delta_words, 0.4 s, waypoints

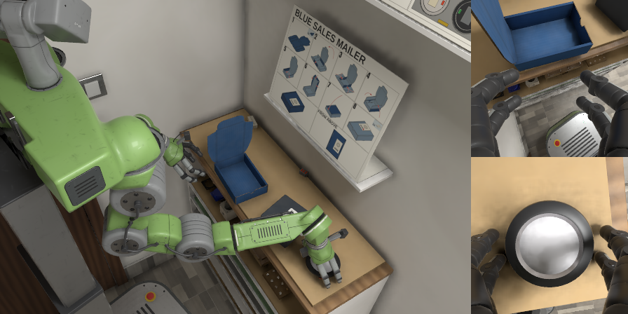R 258 1155 656, 24 97 9, 35 0 -94, 118, tips 18 -67 146, 18 67 147, -18 67 147, -18 -66 146. L -132 1060 963, 64 76 10, 15 0 -99, 71, tips 19 44 147, 18 -44 147, -18 -44 147, -18 44 147. Base. Camera 2050, 0 73 69, 100 0 0

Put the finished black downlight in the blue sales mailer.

R right 0 tipaway 0 close 27t500513500i500485500m500484500r500516500 L right 1 tipaway 0 close 1t500500500i500500500m500500500r500500500 B500500500
